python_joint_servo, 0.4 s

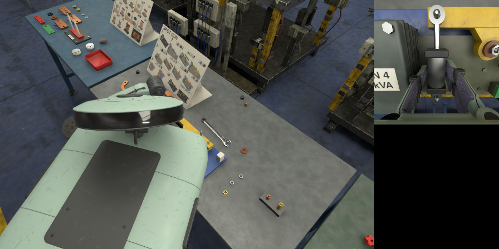R joints -88 95 63 139 -114 -104 159, 498 93 71, 0 0 -100, -55 -84 0, 40. Torso joints 613. Base. Camera -181 -233 1005, 59 17 -79, 28 -96 0
arm.servo_j([-1.539, 1.650, 1.099, 2.417, -1.985, -1.808, 2.773])
arm.gripper.move(0.040)
torso.move(0.613)
base.move(0.000, 0.000, 0.000)

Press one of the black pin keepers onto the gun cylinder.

arm.servo_j([-1.522, 1.683, 1.048, 2.384, -2.038, -1.826, 2.762])
arm.gripper.move(0.048)
